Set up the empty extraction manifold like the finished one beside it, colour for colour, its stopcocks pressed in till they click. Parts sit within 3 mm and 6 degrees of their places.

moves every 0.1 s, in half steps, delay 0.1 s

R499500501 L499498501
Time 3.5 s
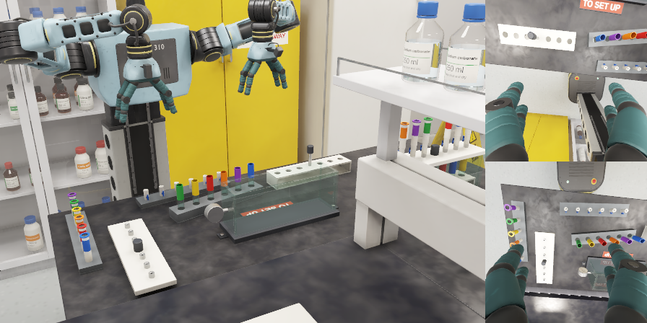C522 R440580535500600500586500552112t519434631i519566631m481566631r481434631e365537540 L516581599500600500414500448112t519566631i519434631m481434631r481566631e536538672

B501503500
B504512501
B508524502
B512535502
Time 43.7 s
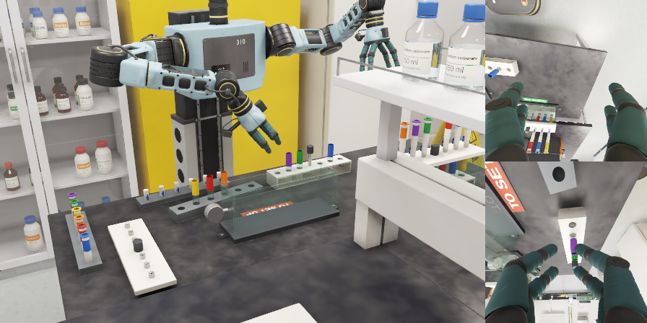C522 R516615568553582522464498593022t519481631i519519631m481519631r481481631e415554552 L618579656514597478584500554112t519566631i519434631m481434631r481566631e585567728

R367504415501502501500
R378506421
R403514440
R431520457
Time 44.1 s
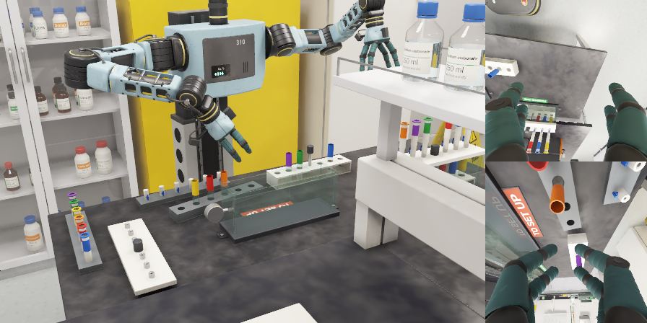C522 R496616555553582522465497594022t519481631i519519631m481519631r481481631e395557562 L618579656514597478584500554112t519566631i519434631m481434631r481566631e585567728

R460518477
hold
R492504497
hold
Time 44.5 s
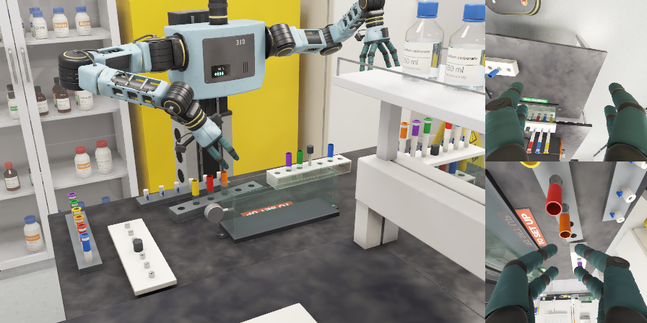C522 R489618551553582522465497594022t519481631i519519631m481519631r481481631e390559566 L618579656514597478584500554112t519566631i519434631m481434631r481566631e585567728

hold
hold
R499516501
R500532503501500499500
R500544503
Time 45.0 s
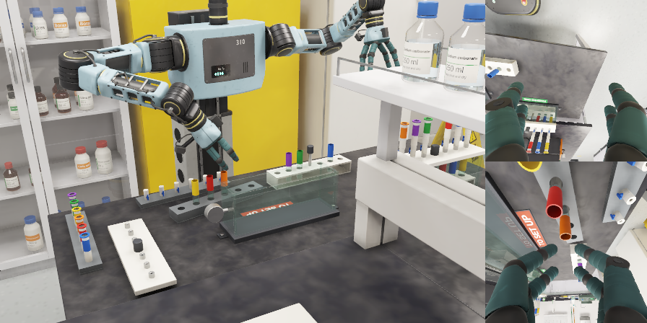C522 R489620550552582522465497594022t519481631i519519631m481519631r481481631e390559566 L618579656514597478584500554112t519566631i519434631m481434631r481566631e585567728

R499542501
R499530501
R499516501
hold
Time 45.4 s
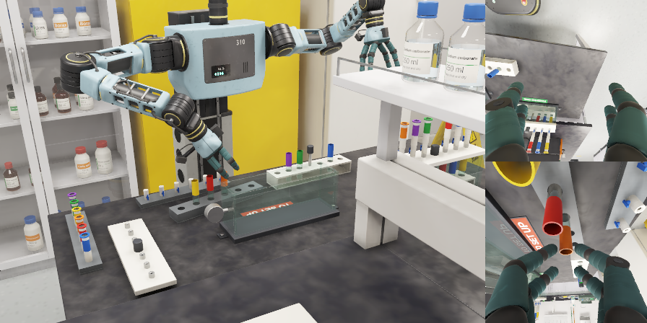C522 R489626550553582523465496594022t519481631i519519631m481519631r481481631e391560565 L618579656514597478584500554112t519566631i519434631m481434631r481566631e585567728

hold
hold
Rt500505500i500494500m500496500r500504500
hold
Rm500496500r500504500
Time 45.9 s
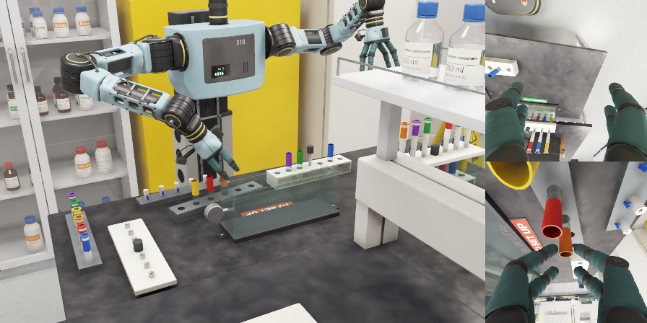C522 R489627551553582523465496594018t519483631i519517631m481518631r481482631e391560565 L618579656514597478584500554112t519566631i519434631m481434631r481566631e585567728

Rt500500501i500499500m500496500r500504500
Rt500502500i500496499m500499500r500501500
Rt500506498i500491497m500494498r500506498
Rt500510496i500486494m500489495r500511495
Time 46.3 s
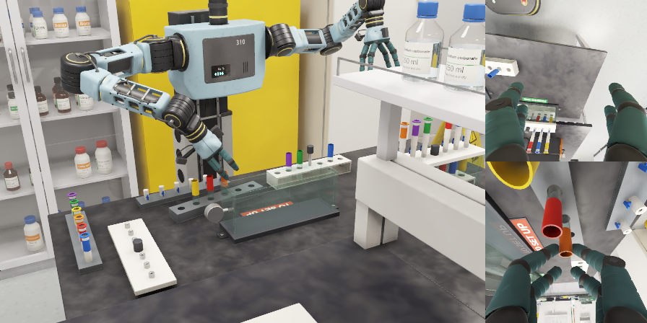C522 R489627551553582523465496594015t519484632i519515632m481514631r481486631e391560565 L618579656514597478584500554112t519566631i519434631m481434631r481566631e585567728

Rt500510495i500484493m500488494r500512494
R499496501t500511496i500483493m500490496r500510496
R499482501t500510496
R499464501
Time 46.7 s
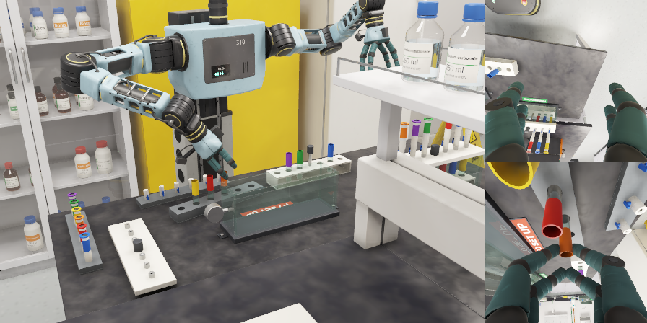C522 R489626551553582523465496594012t519486631i519514631m481506627r481494627e391560565 L618579656514597478584500554112t519566631i519434631m481434631r481566631e585567728

R500444503r500505498
R507434507
R535440527e515482489
R565454549e538480471
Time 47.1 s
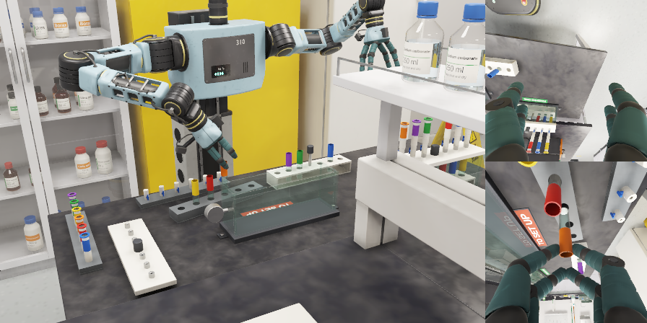C522 R490618551553582522466496594012t519486631i519514631m481506628r481494628e390559566 L618579656514597478584500554112t519566631i519434631m481434631r481566631e585567728

R593470567e562478455
R607484576e582476448
R611490581
R612494582500498497500
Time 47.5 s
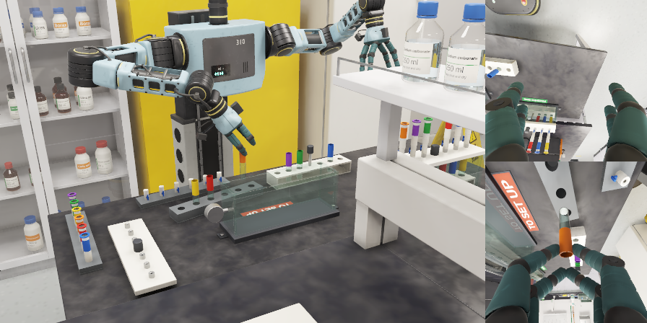C522 R505613561552582523465496594012t519486631i519514631m481506628r481494628e399556560 L618579656514597478584500554112t519566631i519434631m481434631r481566631e585567728

R609496582
R602498577500498497500
R580506562e597488477
R559512544
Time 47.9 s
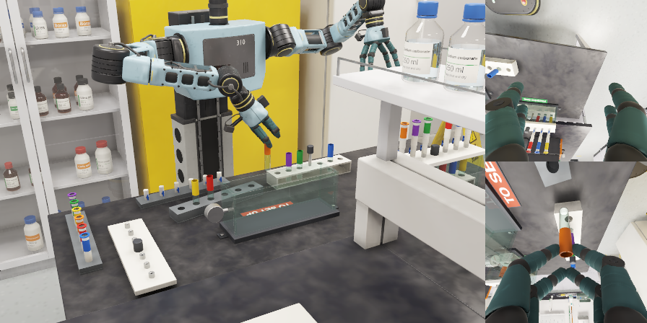C522 R522613574552582523465497593012t519486631i519514631m481506628r481494628e417553552 L618579656514597478584500554112t519566631i519434631m481434631r481566631e585567728

R531512526
R514508512
hold
hold
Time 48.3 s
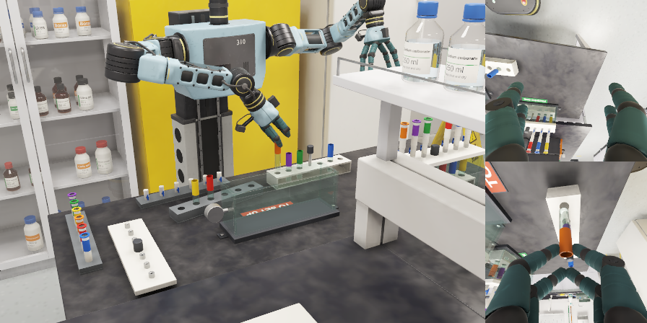C522 R528614578553582523464497593012t519486631i519514631m481506628r481494628e426552550 L618579656514597478584500554112t519566631i519434631m481434631r481566631e585567728

hold
hold
R496504501501498501500
R496508501500498503500
R496512501501498504500
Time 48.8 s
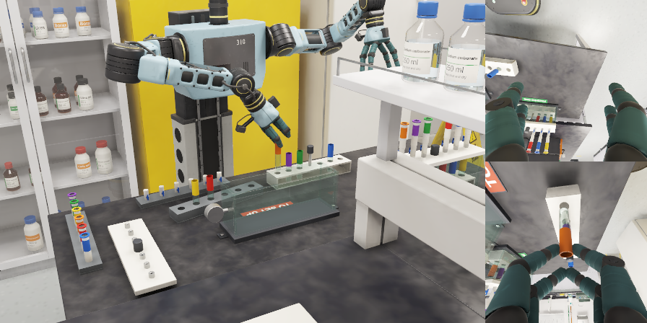C522 R528615578553582523464496593012t519486631i519514631m481506628r481494628e426552550 L618579656514597478584500554112t519566631i519434631m481434631r481566631e585567728

R496514501
R499514501
R497514500
R497514500
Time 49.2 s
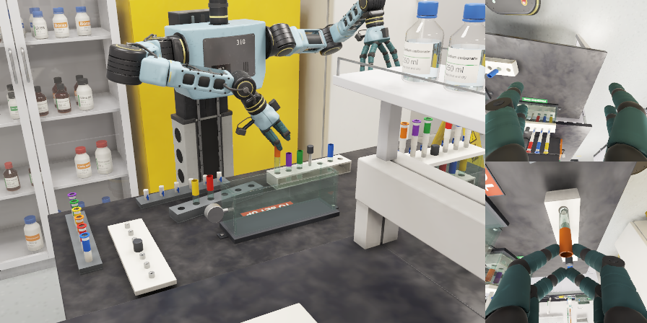C522 R528617579551583524463495593012t519486631i519514631m481506628r481494628e427553550 L618579656514597478584500554112t519566631i519434631m481434631r481566631e585567728

R497514500
R497514500
R499514501
R499514501
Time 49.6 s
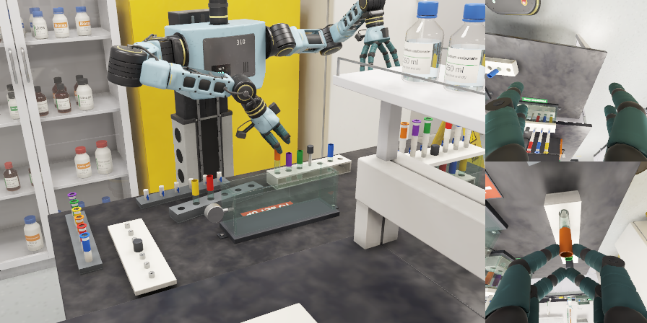C522 R528620578551583524463495593012t519486631i519514631m481506628r481494628e428554550 L618579656514597478584500554112t519566631i519434631m481434631r481566631e585567728

R496514501
R496514501
R496514501
R497514500
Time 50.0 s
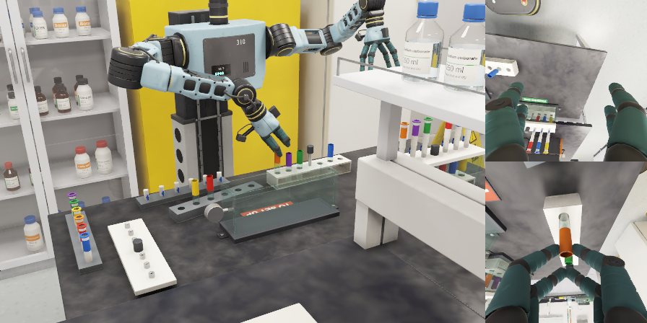C522 R528622578551583524464495593012t519486631i519514631m481506628r481494628e428555550 L618579656514597478584500554112t519566631i519434631m481434631r481566631e585567728

R499516501
R499516501
R497514500
R497514500
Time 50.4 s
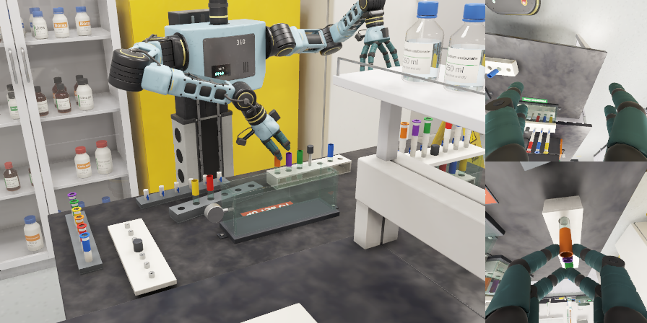C522 R528625579551583524464495593012t519486631i519514631m481506628r481494628e429557550 L618579656514597478584500554112t519566631i519434631m481434631r481566631e585567728

R497512500
hold
hold
hold
Rt500505498i500491497m500497499r500503499
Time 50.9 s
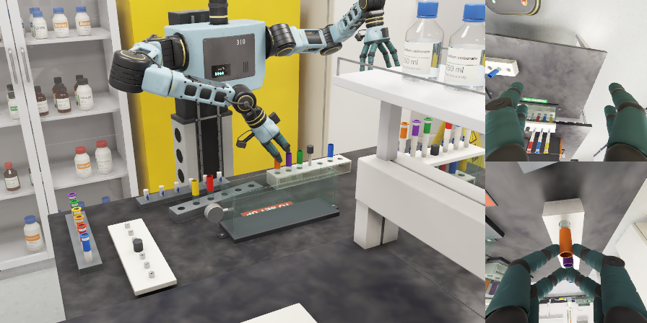C522 R528627578551583524464495593012t519486631i519514631m481506628r481494628e429557550 L618579656514597478584500554112t519566631i519434631m481434631r481566631e585567728

Rt500501500i500499500m500499500r500501500
Rt500498500i500502500m500502500r500498500
Rt500496500i500504500m500504500r500496500
Rt500496500i500504500m500504500r500496500
hold
Rm500506501r500494501
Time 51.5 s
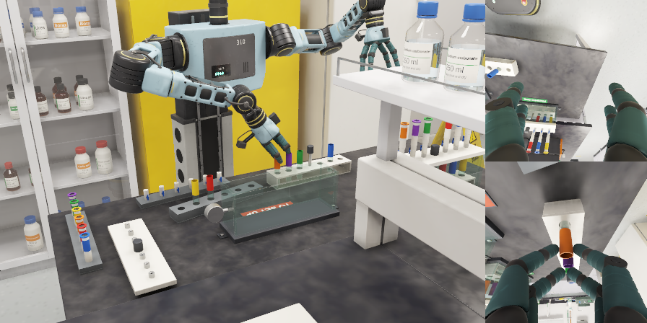C522 R528627578551583524464495593019t518482631i519518631m481509628r481491628e429558550 L618579656514597478584500554112t519566631i519434631m481434631r481566631e585567728

Rm500507502r500493502
Rm500507502r500493502
Rm500505502r500495502
Rm500504501r500496501
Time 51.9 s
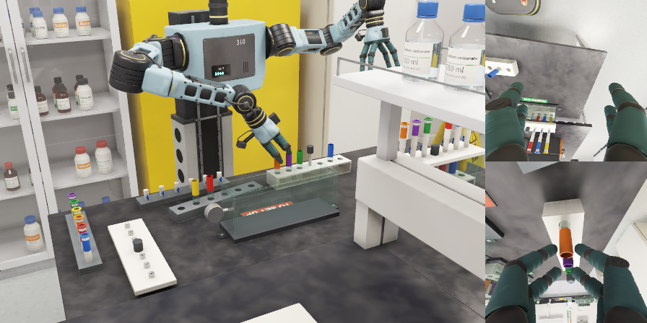C522 R528627578551583524464495593022t518481631i519519632m481516630r481484629e429558550 L618579656514597478584500554112t519566631i519434631m481434631r481566631e585567728

Rr500498501
hold
hold
R496480501t500499500e501486501
R496460501
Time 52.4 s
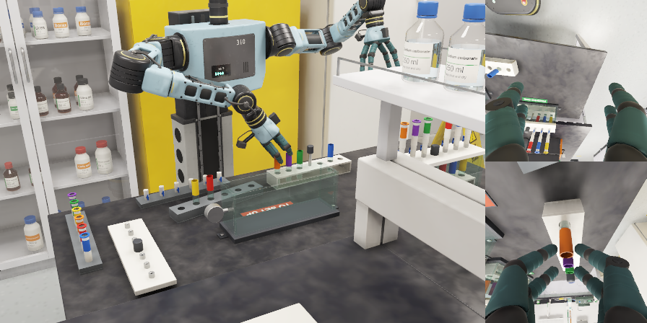C522 R528627578551583524464495593022t518481631i519519632m481519631r481481631e429558550 L618579656514597478584500554112t519566631i519434631m481434631r481566631e585567728

R488442495
R472436484
R438448459499500499500
R403470434
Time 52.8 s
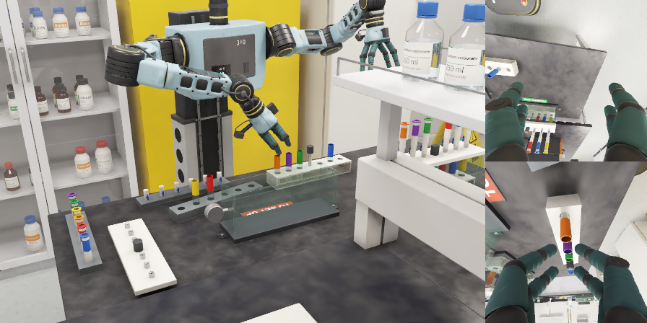C522 R526618577551583524464496593023t518480631i519519632m481519631r481481631e426554550 L618580656514597478584500554112t519566631i519434631m481434631r481566631e585567728

R378488416499502499500e368510541
R363498408e368514554
R360502405e374516563
R359504406500502500500e389520568
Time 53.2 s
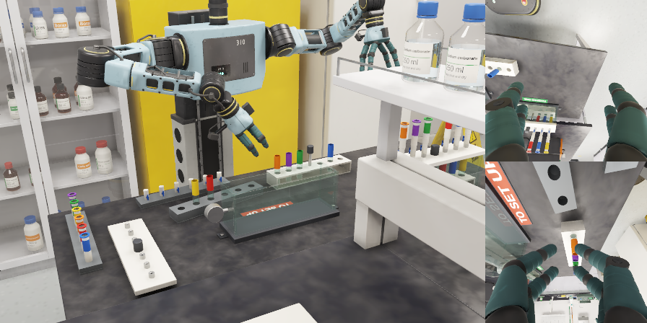C522 R507615563552582523465497593023t518480631i519519632m481519631r481481631e406555556 L618579656514597478584500554112t519566631i519434631m481434631r481566631e585567728

R364504409500502500500
R374506417
R401514435
R430520455
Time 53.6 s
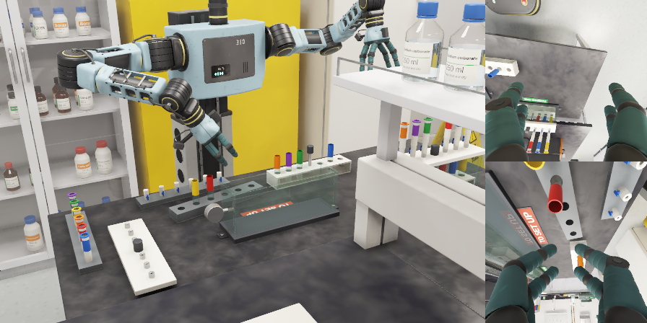C522 R486616549553582522465497594023t518480631i519519632m481519631r481481631e389558567 L618579656514597478584500554112t519566631i519434631m481434631r481566631e585567728

R460518474
hold
hold
hold
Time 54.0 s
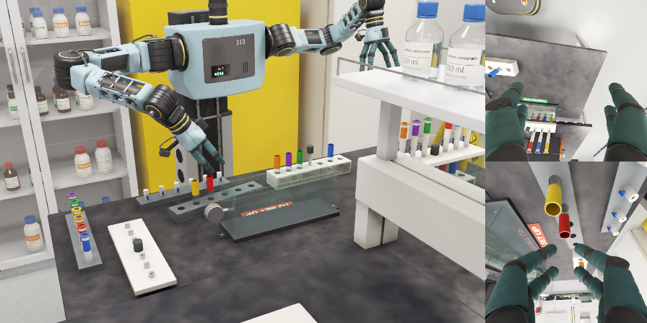C522 R480619544553582523465496594023t518480631i519519632m481519631r481481631e386559570 L618579656514597478584500554112t519566631i519434631m481434631r481566631e585567728

hold
R499516501499502499500
R499532501
R499542501
R499542501
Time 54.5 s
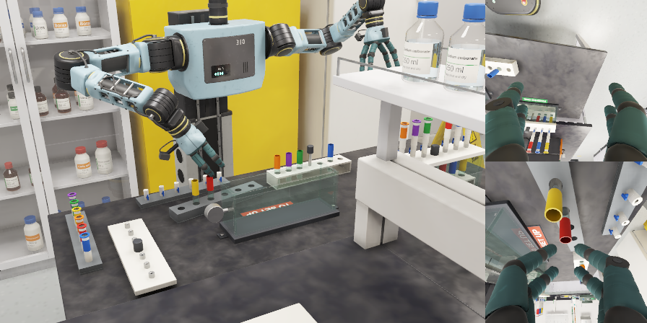C522 R479622544553582522466497594023t518480631i519519632m481519631r481481631e386560570 L618579656514597478584500554112t519566631i519434631m481434631r481566631e585567728

R499530501
hold
R499506501
hold
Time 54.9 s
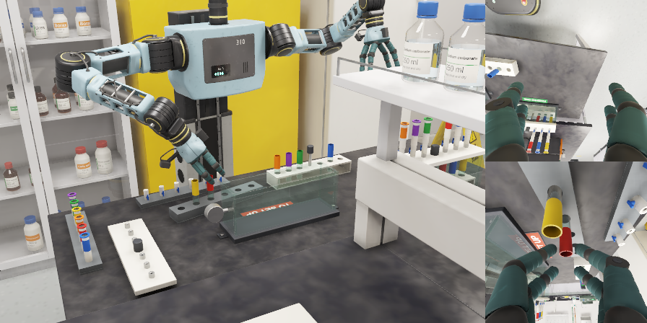C522 R480626544553582522466497594023t518480631i519519632m481519631r481481631e387560569 L618579656514597478584500554112t519566631i519434631m481434631r481566631e585567728

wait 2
Rt500504500i500494499m500496500r500505500
hold
Rt500504500i500494499
Rt500504500i500496500m500496500r500504500
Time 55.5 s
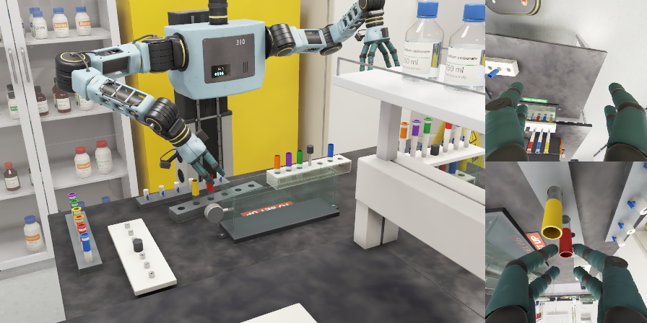C522 R480627544553582522466497594017t518483631i519516631m481517631r481484631e387560569 L618579656514597478584500554112t519566631i519434631m481434631r481566631e585567728

Rt500499500i500501500m500496500
Rt500502499i500497499m500498499r500503499
Rt500505498i500491496m500494497r500507497
Rt500509497i500485494m500490495r500512495
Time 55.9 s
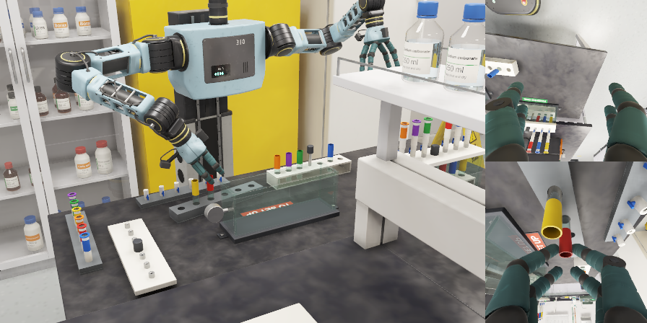C522 R480627544553582522466497594016t518483631i519515631m481513631r481487631e387560569 L618579656514597478584500554112t519566631i519434631m481434631r481566631e585567728

R499490501t500509497i500485494m500489496r500511495
R499472501t500509497r500508496
R500450503
R504432504
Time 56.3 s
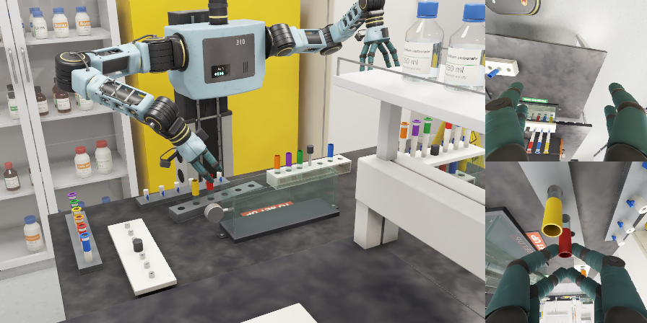C522 R479625544553582522466497594012t518485631i519513630m481507628r481495628e386560569 L618579656514597478584500554112t519566631i519434631m481434631r481566631e585567728

R523424517t500509497
R556422535500502500500
R589426557500504500500e540476464 Le501500499
R614430572
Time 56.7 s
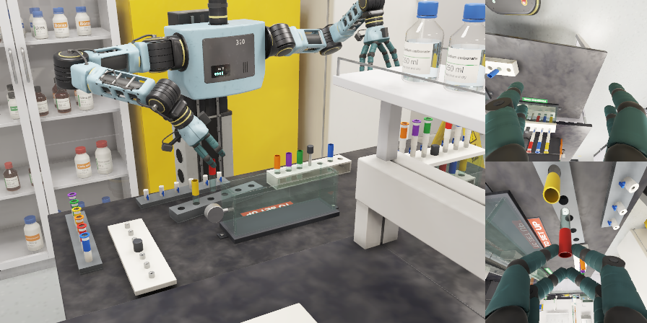C522 R483614546553582521467497594012t518485631i519513630m481507628r481494628e386559569 L617579656514597478584500554112t519566631i519434631m481434631r481566631e585567728

R626434580501506499500
R632436583501506499500
R632436586501506499500e609454442
R632436586500506497500e619446449
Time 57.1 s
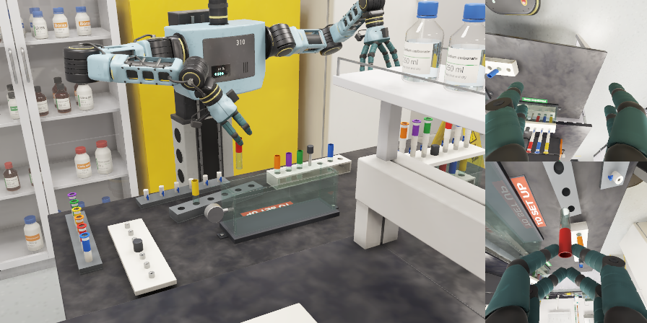C522 R503603558553582520470497595012t518485631i519513630m481507628r481494628e398553560 L618579656514597478584500554112t519566631i519434631m481434631r481566631e585567728

R632436586500506497500e631440460
R632436586500508497500e637436473
R633436585500508497500e644438486
R634438586500508497500e649440501
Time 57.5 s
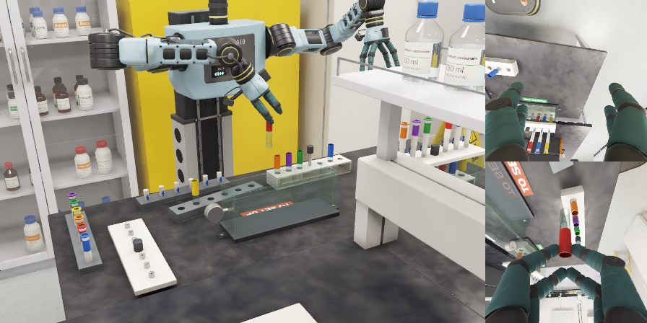C522 R524593571554582517473497596012t518485631i519513630m481507628r481494628e419544553 L618579656514597478584500554112t519566631i519434631m481434631r481566631e585567728

R634456586e652450514
R636484588500506497500e654464525
R623528580502506496500e643486530
R603578566502506496500
